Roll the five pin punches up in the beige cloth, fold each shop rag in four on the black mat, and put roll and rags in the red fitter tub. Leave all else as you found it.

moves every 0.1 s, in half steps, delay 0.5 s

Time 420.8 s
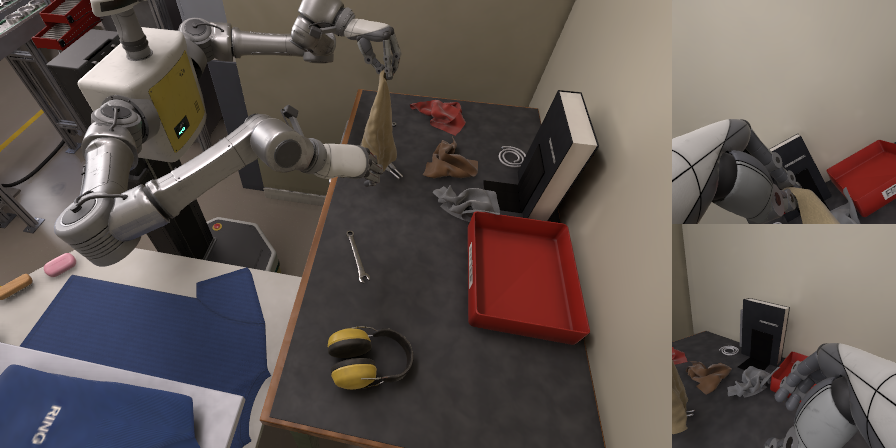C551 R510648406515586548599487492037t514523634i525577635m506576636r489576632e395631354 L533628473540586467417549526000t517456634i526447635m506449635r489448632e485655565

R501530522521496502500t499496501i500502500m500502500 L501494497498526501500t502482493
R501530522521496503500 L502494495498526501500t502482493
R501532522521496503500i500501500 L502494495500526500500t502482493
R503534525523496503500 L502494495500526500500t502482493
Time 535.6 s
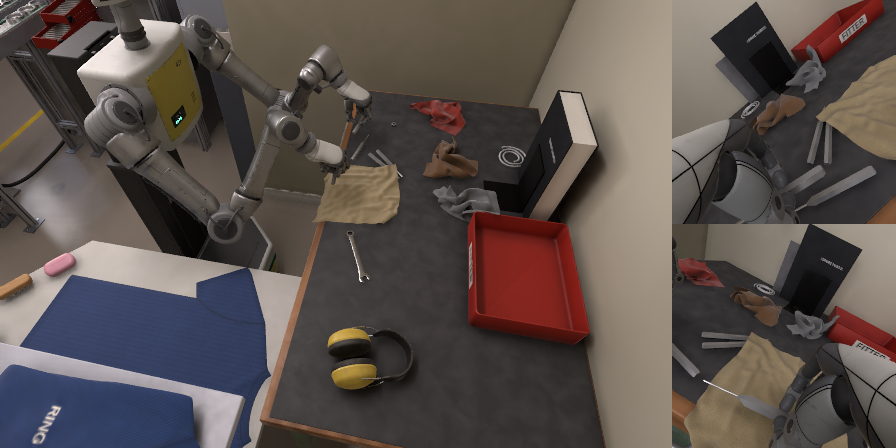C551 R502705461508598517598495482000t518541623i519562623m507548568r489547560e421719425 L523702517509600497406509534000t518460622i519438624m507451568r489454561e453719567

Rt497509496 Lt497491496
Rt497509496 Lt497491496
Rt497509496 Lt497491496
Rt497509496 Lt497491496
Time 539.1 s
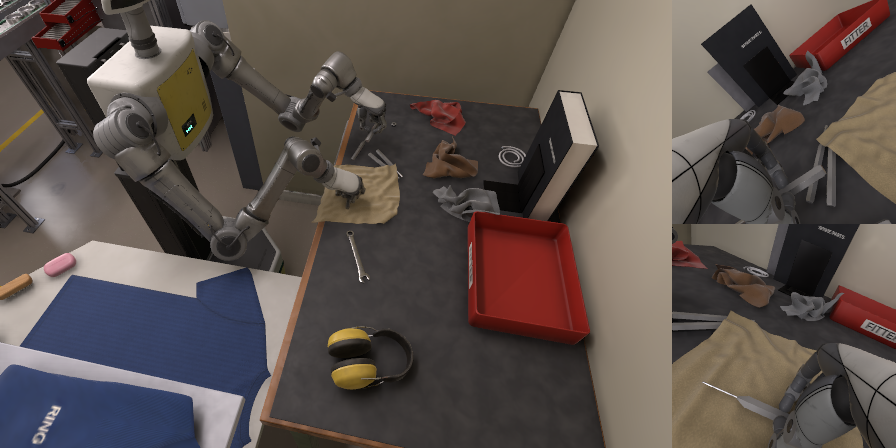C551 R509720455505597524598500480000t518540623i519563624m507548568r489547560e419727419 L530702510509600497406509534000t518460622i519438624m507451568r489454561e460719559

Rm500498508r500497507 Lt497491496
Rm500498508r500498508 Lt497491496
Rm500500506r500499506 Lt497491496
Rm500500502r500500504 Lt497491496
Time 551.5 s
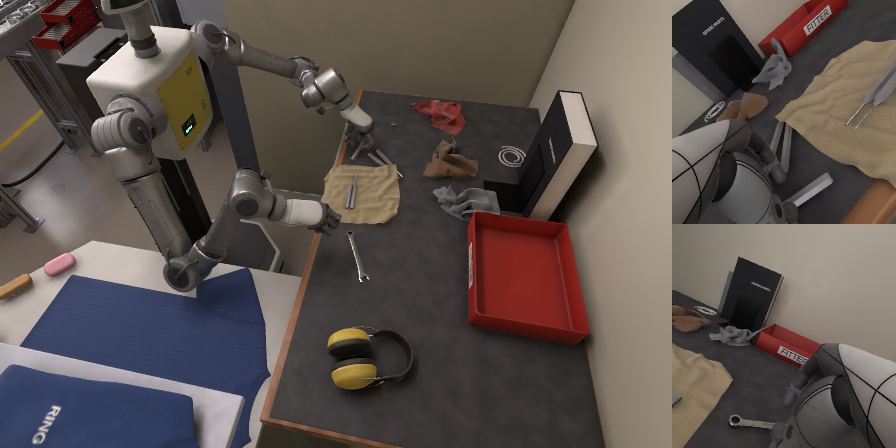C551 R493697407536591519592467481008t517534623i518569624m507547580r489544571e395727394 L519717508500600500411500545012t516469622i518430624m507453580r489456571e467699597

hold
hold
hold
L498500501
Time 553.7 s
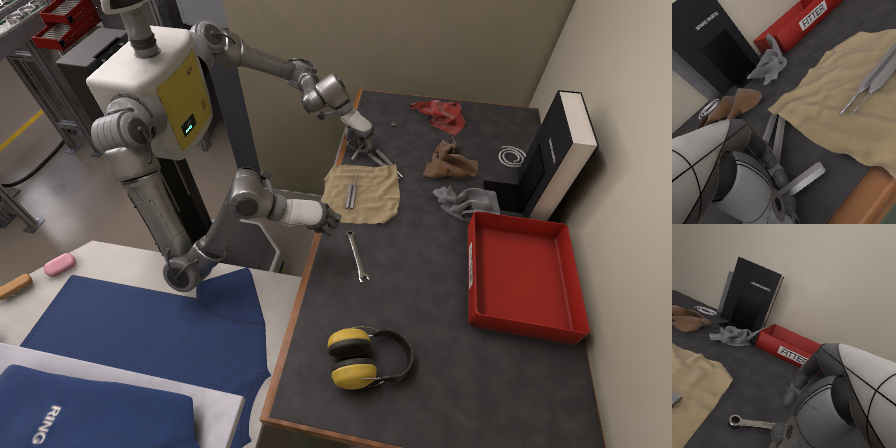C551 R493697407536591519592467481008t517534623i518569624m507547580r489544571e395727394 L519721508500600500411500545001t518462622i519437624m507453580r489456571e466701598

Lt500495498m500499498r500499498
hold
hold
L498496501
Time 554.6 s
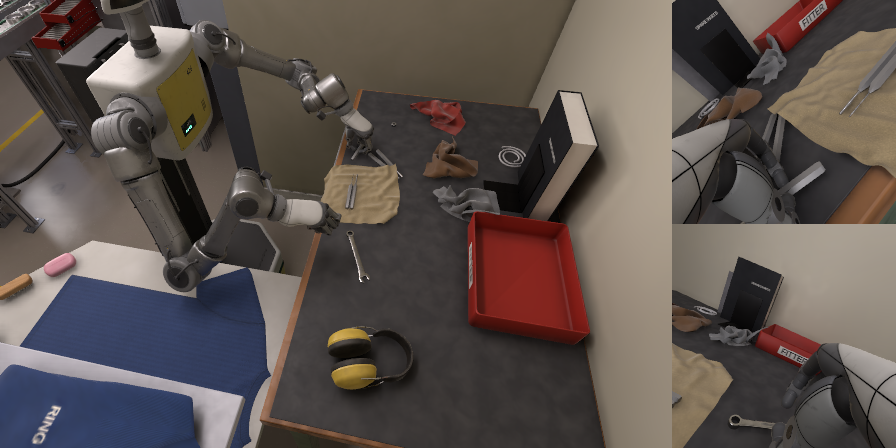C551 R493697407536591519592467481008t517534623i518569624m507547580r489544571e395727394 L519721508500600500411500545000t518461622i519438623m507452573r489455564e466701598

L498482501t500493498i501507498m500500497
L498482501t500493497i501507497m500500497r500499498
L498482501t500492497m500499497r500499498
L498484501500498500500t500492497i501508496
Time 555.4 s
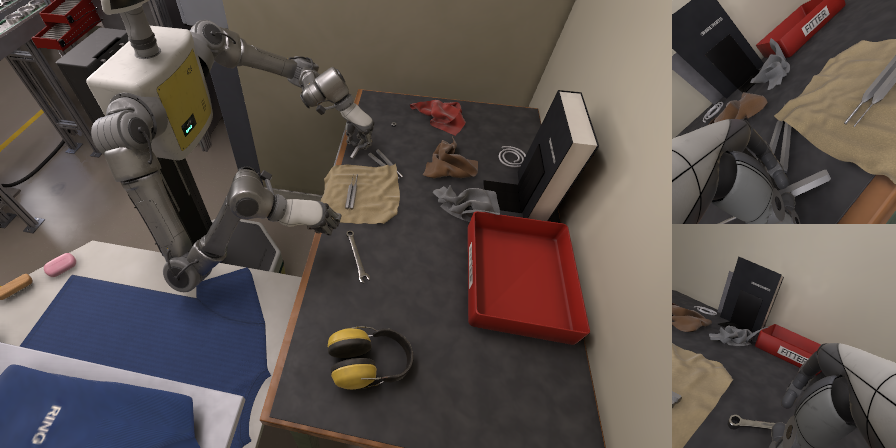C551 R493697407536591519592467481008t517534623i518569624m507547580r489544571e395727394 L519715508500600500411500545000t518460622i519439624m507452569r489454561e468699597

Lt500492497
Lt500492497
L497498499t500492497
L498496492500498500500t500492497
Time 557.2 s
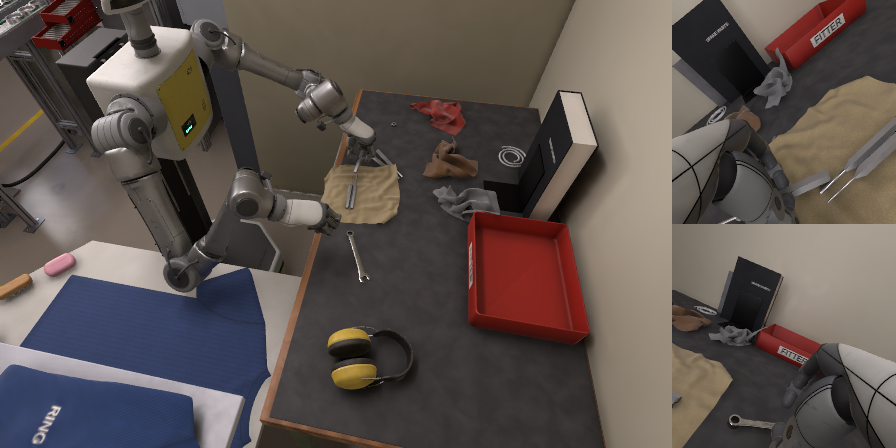C551 R493697407536591519593467481008t517534623i518569624m507547580r489544571e395727394 L519711482500600500404500527000t518461622i519439623m507451568r489453561e477698568

L493500442498490501500t499492497
L494500448500492500500t499492497
L494500459499494498500t499492497
L495498469497494499500t499492497e500486471
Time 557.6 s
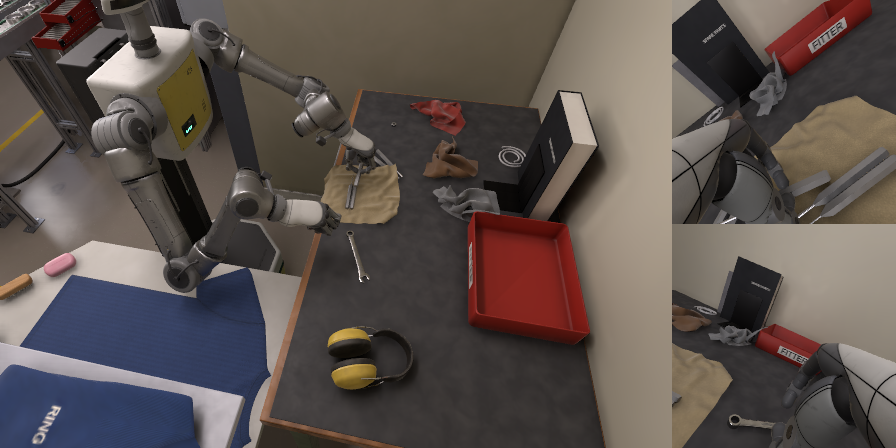C551 R493697407536591519592467481008t517534623i518569624m507547580r489544571e395727394 L518711468500600499402500519000t518461622i519439623m507451568r489453561e478696554

L495498480t499491497e506482484
L496498491499498498500t499491497e506488493
Lt499492497
Lt499492497
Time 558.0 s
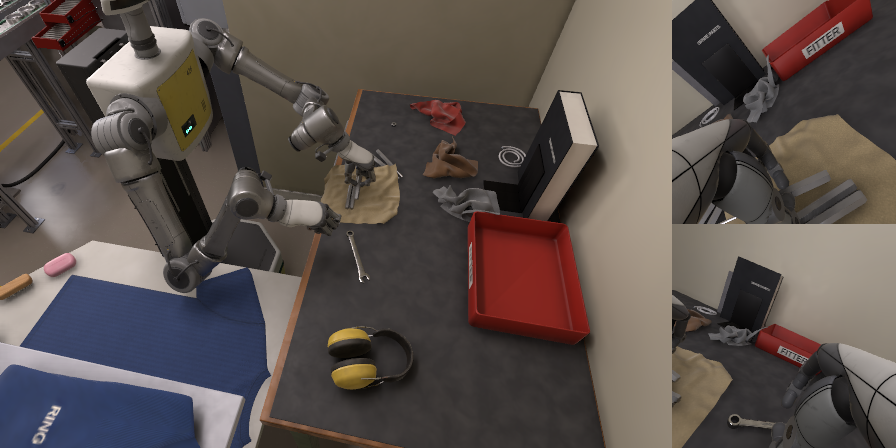C551 R493697407536591519592467481008t517534623i518569624m507547580r489544571e395727394 L517712455500600499401500512000t518461622i519439623m507451568r489453561e477695542

Lt499492497
Lt499492497
Lt499492497
L499496503t499492497
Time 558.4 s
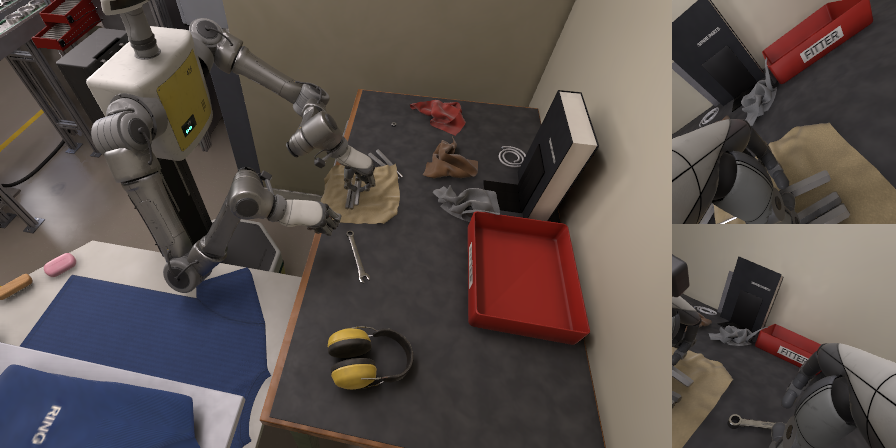C551 R493697407536591519592467481008t517534623i518569624m507547580r489544571e395727394 L516712453500600498401500511000t518460623i519439624m507451568r489453561e478692540

L500496504t499492497
Lt499492497
Lt499492497
Lt499492497
Lt499492497
L497500503498500501500t499492497
L497504503494500501500t499492497
L498508505492500502500t499492497
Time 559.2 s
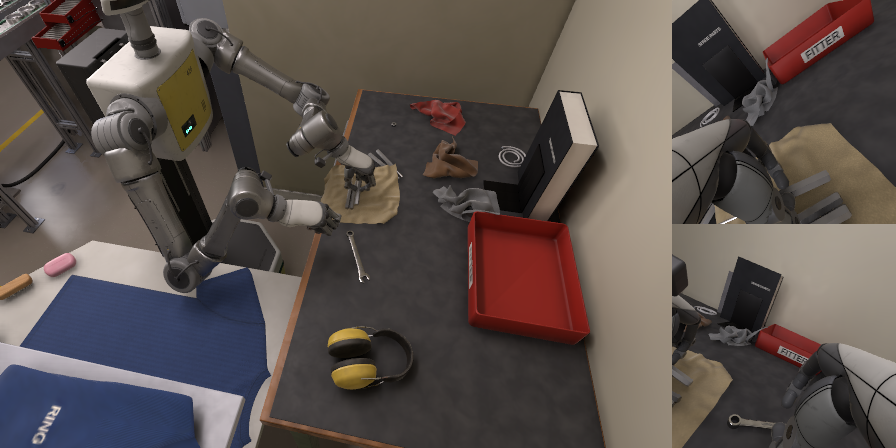C551 R493697407536591519592467481008t517534623i518569624m507547580r489544571e395727394 L516712453500600498401500511000t518460623i519439623m507451568r489453561e478692540

L498510505492500502500t499492497
L499508503491500500500t499492497
L499508503491500500500t499492497
L498508505490500502500t499491497
L498510505490500502500t499491497
L498510505491500500500t499492497
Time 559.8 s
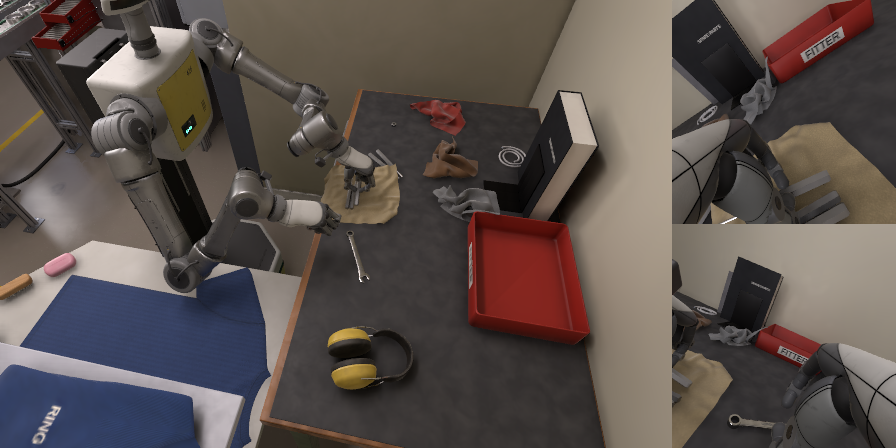C551 R493697407536591519592467481008t517534623i518569624m507547580r489544571e395727394 L516713453499600494401500511000t518460623i519439623m507451568r489453561e477695542

L498508505491500500500t499492496
L497510503492500502500t499492496
L499510503492500502500t499492496
L499506503494500501500t498492497i501507497
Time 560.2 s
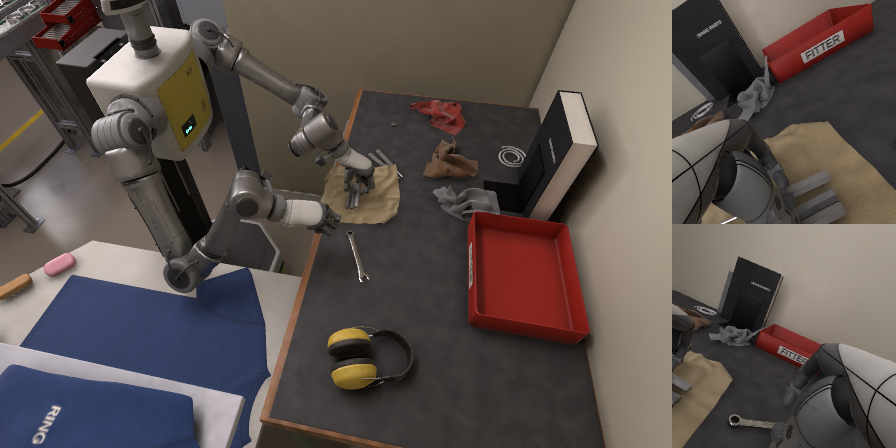C551 R493697407536591519592467481008t517534623i518569624m507547580r489544571e395727394 L516716454498599488401499511000t518460623i519439624m507451568r489453561e475698545

L498502505496500500500t498492497
Lt498492497
Lt498492497
Lt498492497
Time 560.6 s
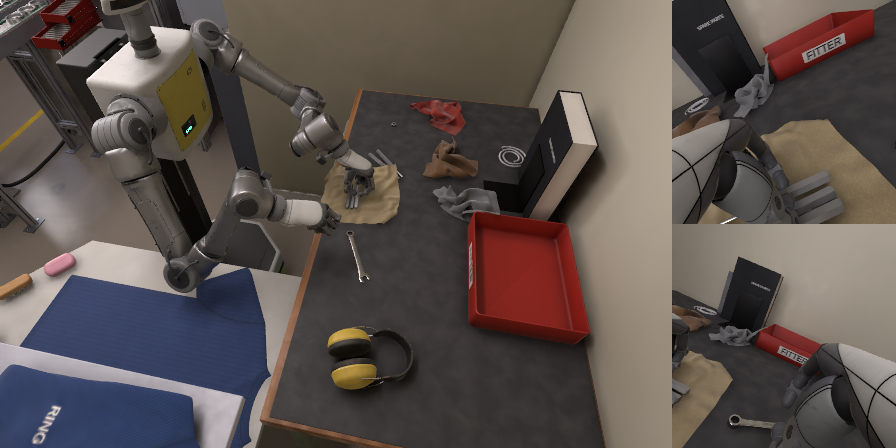C551 R493697407536591519592467481008t517534623i518569624m507547580r489544571e395727394 L516718454498598482401500511000t518460623i519439623m507451568r489453561e474702548

Lt499496498i501504498
Lt500500501i500501500
Lt500501500i500499500
hold
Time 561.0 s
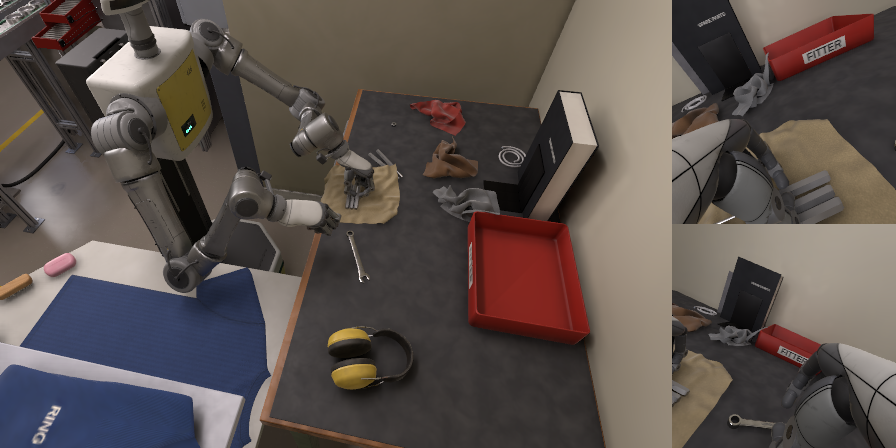C551 R493697407536591519592467481008t517534623i518569624m507547580r489544571e395727394 L516719454498598479401500511000t518460622i519439624m507451568r489453561e473703548

Lt500502500i500499500
Li500499499
Lt499506501i499495500m500500501r500500501
Lt499507501m500501505r500502505
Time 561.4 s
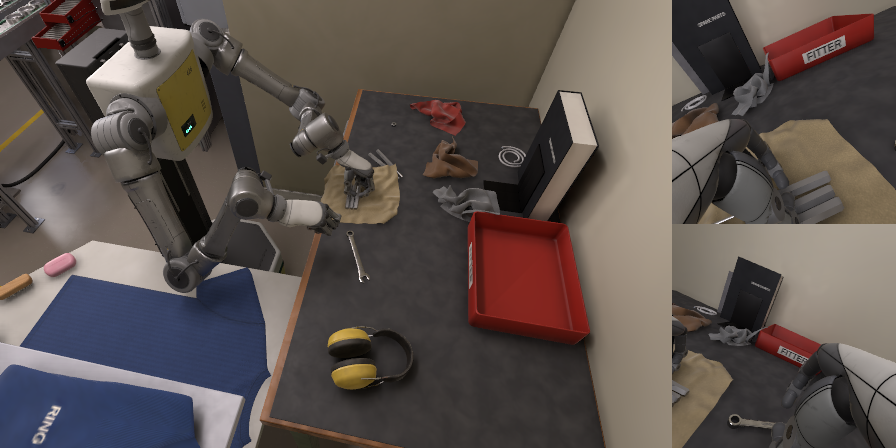C551 R493697407536591519592467481008t517534623i518569624m507547580r489544571e395727394 L516719454497598479401500511000t518461622i519438624m507451568r489453561e473703548

Lt499508501m500502508r500503507
Lm500502508r500503507
Lt499506501m500500503r500501505
Lm500500502r500500504
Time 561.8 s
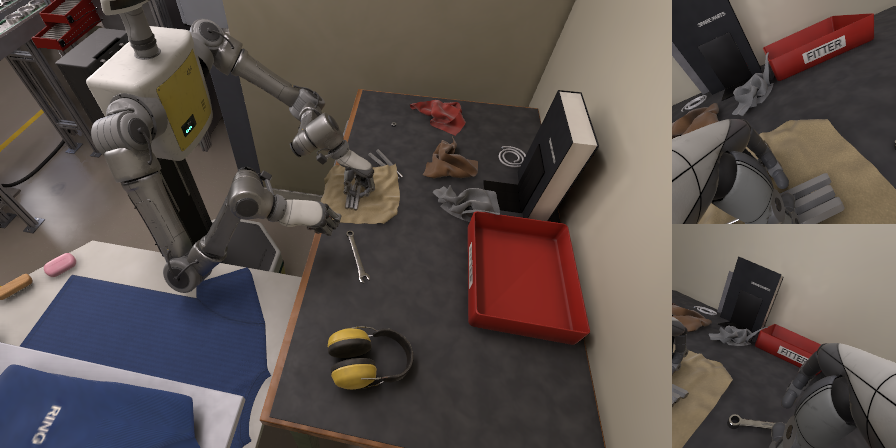C551 R493697407536591519592467481008t517534623i518569624m507547580r489544571e395727394 L516719454497598479401500511001t518462622i519437624m507451568r489453561e473703549

Lm500500502
hold
Lt499502502m500500502
L498496501502502499500m500500502
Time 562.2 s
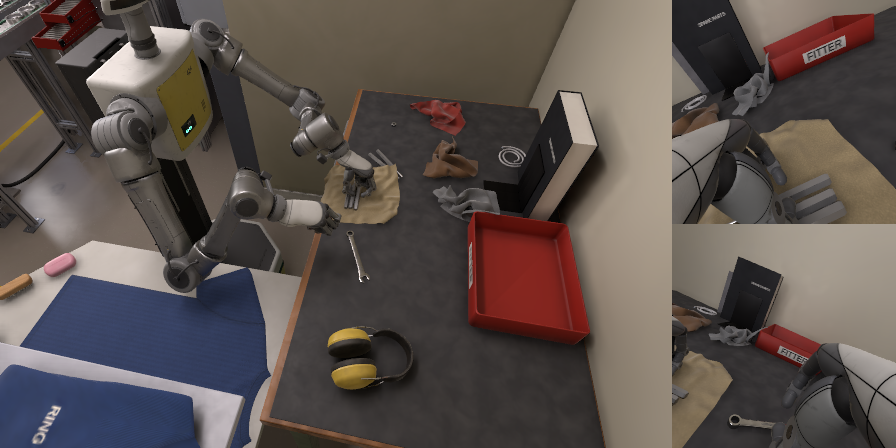C551 R493697407536591519592467481008t517534623i518569624m507547580r489544571e395727394 L516719454497598479401500511008t517467622i518432624m507453576r489457569e473703549

L498488501504504498500
L498476501504506500500t500501501m500499502
L499462503506508499500t500498500
L502456508508512498500t501497499
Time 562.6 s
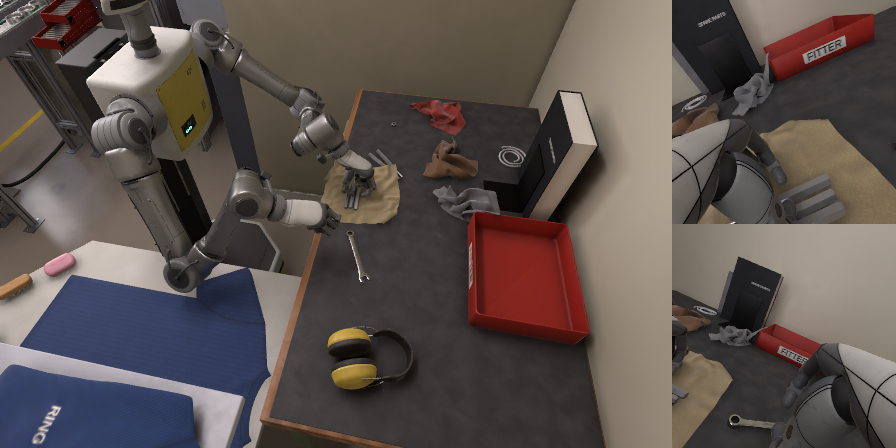C551 R493697407536591519592467481008t517534623i518569624m507547580r489544571e395727394 L516719454497598479401500511009t517468622i518432624m507454578r489456571e473702549

L507458515507518497500
L508468518505524498500e521468526
L508480518504530498500
L508488518503532497500t500501500i500498500
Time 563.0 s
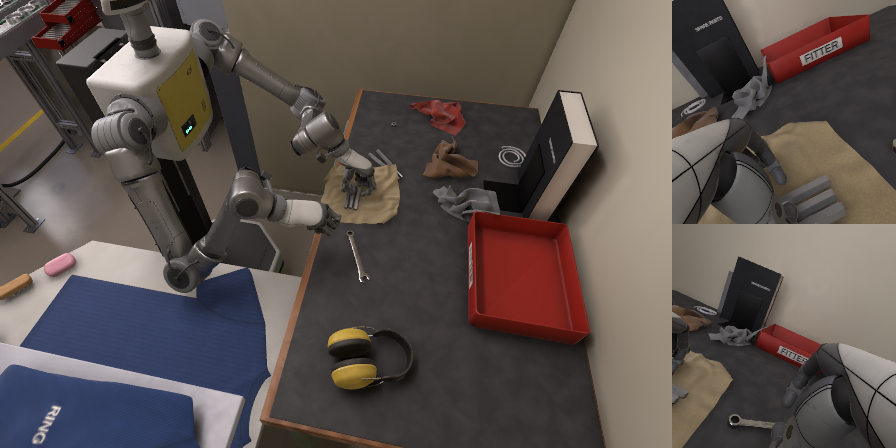C551 R493697407536591519592467481008t517534623i518569624m507547580r489544571e395727394 L516715454497598482401500515011t516470623i518432624m507453580r489456571e475699547

L511490519503532497500
L512490521501532497500
L511490524502532499500
L512492525504532498500
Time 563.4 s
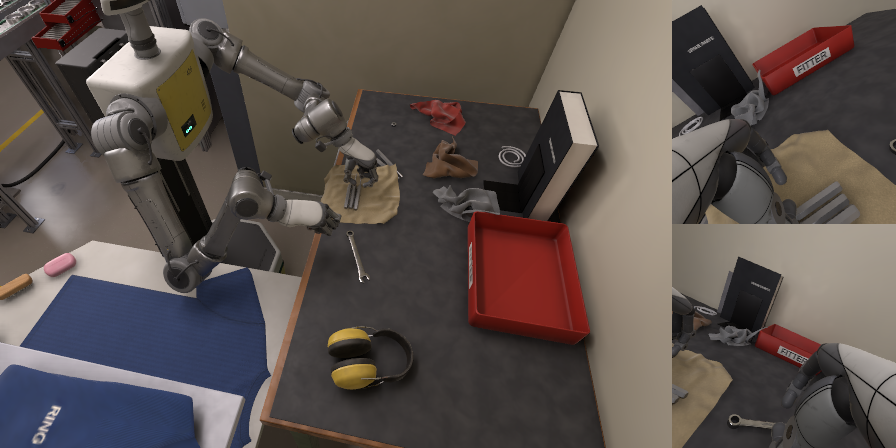C551 R493697407536591519592467481008t517534623i518569624m507547580r489544571e395727394 L518708456497599488404501529008t517467622i518432624m507453580r489456571e479693552

L512492525503534497500
L512492525501532497500
L513492525501532497500
L513492523501532497500
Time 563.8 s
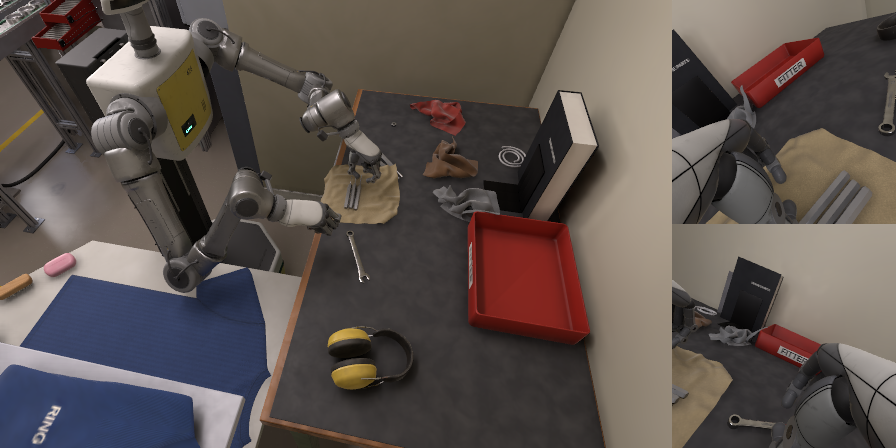C551 R493697407536591519592467481008t517534623i518569624m507547580r489544571e395727394 L520706460496600491414502552010t517468622i518430624m507453580r489456571e481690560

L511492524503532497500
L512492525503532497500
L511492524502532499500
L513492523502532499500
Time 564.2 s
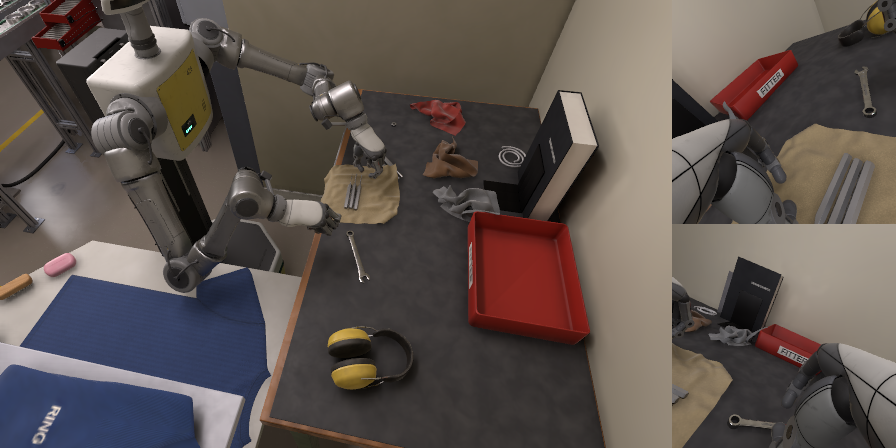C551 R493697407536591519592467481008t517534623i518569624m507547580r489544571e395727394 L523705465497600494430502571010t517468622i518430624m507453580r489456571e483686567

L513492523503532497500
L511494524503532497500
L511498524501532497500
L511498524501532497500
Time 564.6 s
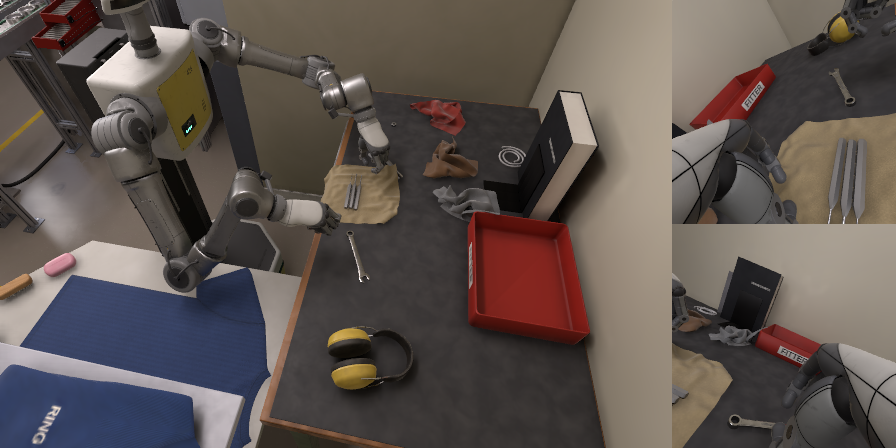C551 R493697407536591519592467481008t517534623i518569624m507547580r489544571e395727394 L526704470498600497450502586010t517468622i518430624m507453580r489456571e484682572

L510500522501532497500
L509502520498532496500
L509504520498532496500
L508504523498532496500
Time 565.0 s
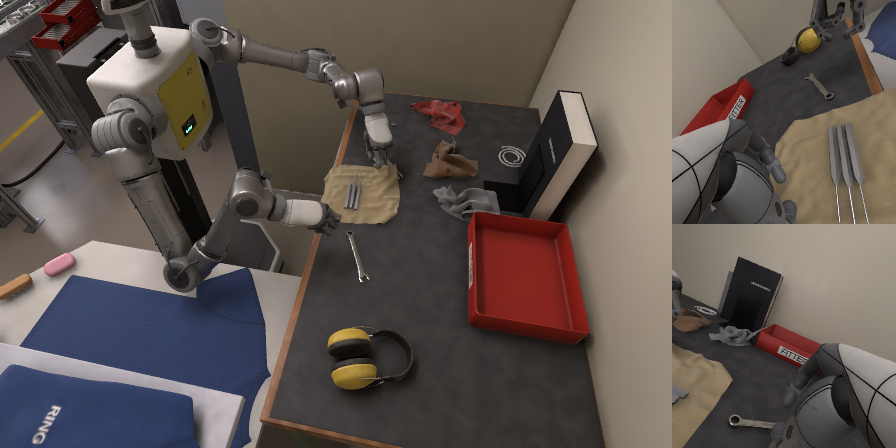C551 R493697407536591519592467481008t517534623i518569624m507547580r489544571e395727394 L529703475500600499472501596010t517468622i518430624m507453580r489456571e485678575

L507504521499532498500
L509506520499532498500
L509506520498532496500
L509506520498532496500
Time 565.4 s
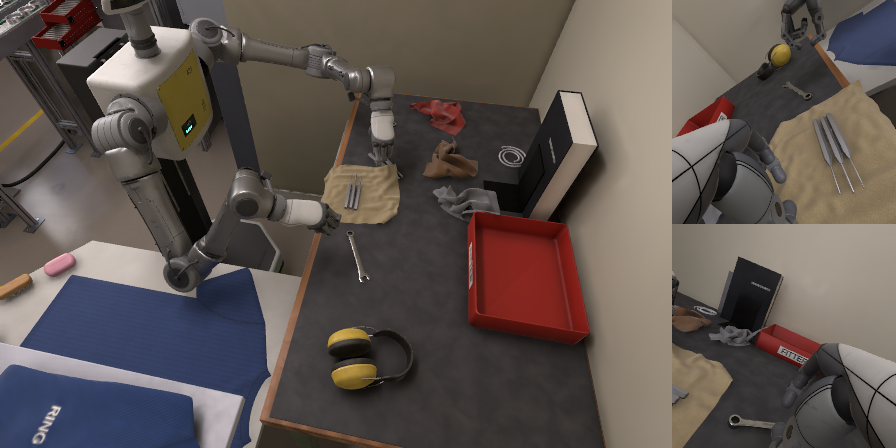C551 R493697407536591519592467481008t517534623i518569624m507547580r489544571e395727394 L532704479502600498497502600010t517468622i518430624m507453580r489456571e485675576

L507506521498532496500
L507506521498532496500
L510506522500532496500
L510506522500532496500
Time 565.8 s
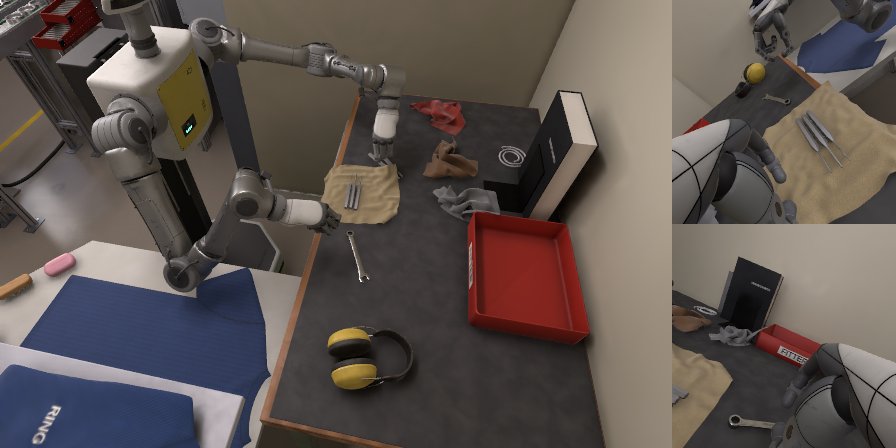C551 R493697407536591519592467481008t517534623i518569624m507547580r489544571e395727394 L534705484504600497521502598010t517468622i518430624m507453580r489456571e486674574

L509504520499532498500
L509504520499532498500
L509506520500532496500
L507506521500532496500
